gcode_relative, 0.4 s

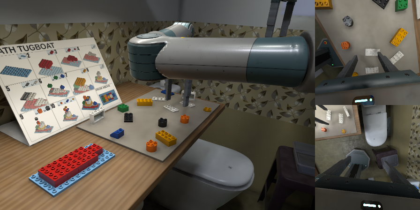R 407 -168 322, 0 0 -100, 0 -100 0, 128. L 604 165 56, -1 0 -100, 100 5 -1, 79. Camera 32 829 385, 66 -65 -38, -68 -73 5

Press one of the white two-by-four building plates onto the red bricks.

T1 G91 G1 X0.0 Y-1.1 Z-0.1
T2 G91 G1 X10.1 Y-66.5 Z-4.5 A0.3 B-0.3 C-1.4 S79.2
